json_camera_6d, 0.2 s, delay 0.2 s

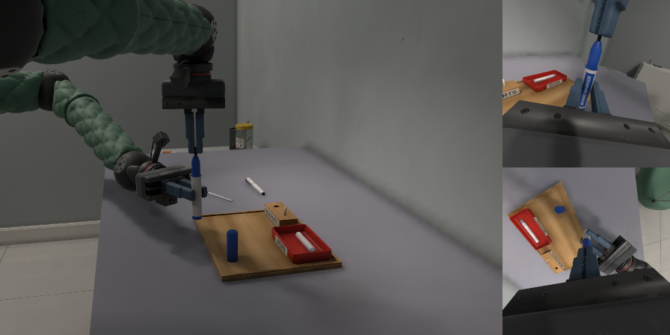R -103 -39 946, 0 97 26, -100 2 -7, 3. L -106 48 971, 71 19 -68, -71 18 -69, 18. Camera 411, 1 -97 -26
{"right": {"position": [-0.103, -0.039, 0.946], "rotation": [0.076, 0.259, -0.963, -0.997, 0.022, -0.073], "gripper": 0.003}, "left": {"position": [-0.106, 0.048, 0.971], "rotation": [0.011, -0.966, -0.259, -0.705, 0.176, -0.687], "gripper": 0.018}}

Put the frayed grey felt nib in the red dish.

{"right": {"position": [-0.104, -0.058, 0.940], "rotation": [0.076, 0.260, -0.963, -0.997, 0.024, -0.072], "gripper": 0.000}, "left": {"position": [-0.106, 0.048, 0.971], "rotation": [0.009, -0.966, -0.259, -0.705, 0.178, -0.686], "gripper": 0.000}}
